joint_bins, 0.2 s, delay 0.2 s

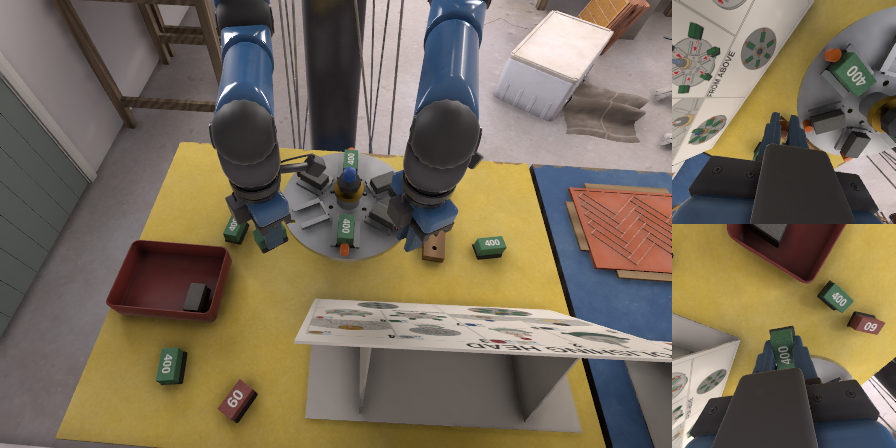R joints 3 13 90 0 -104 65, 517 -241 108, 0 -1 -100, -93 -37 0, 26. L joints -25 34 61 0 -95 -51, 583 -19 127, 0 0 -100, -97 -24 0, 14. Torso joints 773. Base. Camera 866 -205 645, -54 12 -84, 20 98 1

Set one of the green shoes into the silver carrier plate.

127 126 128 127 130 134 3 128 128 127 128 128 128 0 128 128 128 128
